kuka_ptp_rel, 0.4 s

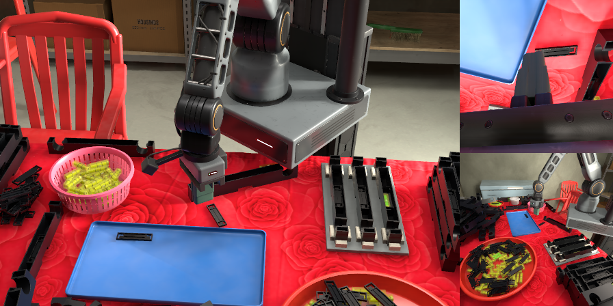R joints -23 28 122 1 30 42, 408 153 93, 0 1 -100, -33 -94 -1, 0. Torso joints 478. Base. Camera 1058 826 866, -60 -55 -58, -68 73 0

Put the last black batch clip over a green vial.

PTP_REL {A1 10.67, A2 8.04, A3 -13.01, A4 0.36, A5 5.03, A6 5.72}
